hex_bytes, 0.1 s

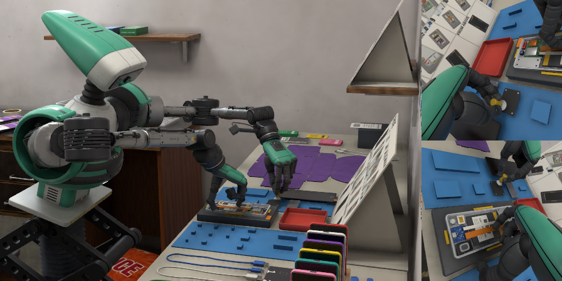R 31 572 1505, -9 99 3, 88 7 47, 41, tips 15 8 119, 15 85 120, 6 44 74, -10 40 66, -22 39 59. L 178 567 1618, 3 100 -4, -46 4 89, 4, tips 15 -36 125, 25 -55 126, 7 -56 125, -10 -43 56, -22 -42 51. Base. Camera 614, 0 25 97, 100 2 0

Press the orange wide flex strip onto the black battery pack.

7FA8077DC8047FF7E28D38197FB7F9800800800800800800800800800800800800800800800800800800FFF800800800800800800800800800800800800800800800800800800
